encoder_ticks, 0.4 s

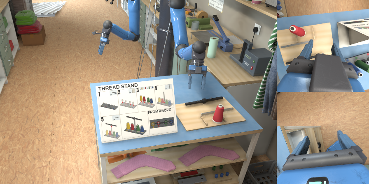R joints 6 -9 135 1 -102 -146, 430 -246 953, 41 -2 -91, -58 -78 -24, 94. L joints 50 40 85 6 -97 -10, 513 694 1060, 37 29 -88, 62 -79 0, 64. Torso joints 698. Base. Camera 1669 1296 1836, -62 -56 -54, -68 74 2
2114,1949,3584,2063,887,385,94,2615,2500,3014,2113,944,1939,64,698,0,0,2048

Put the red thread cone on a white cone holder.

2113,1949,3584,2062,887,385,94,2697,2578,2831,2127,1047,1896,64,698,0,0,2048
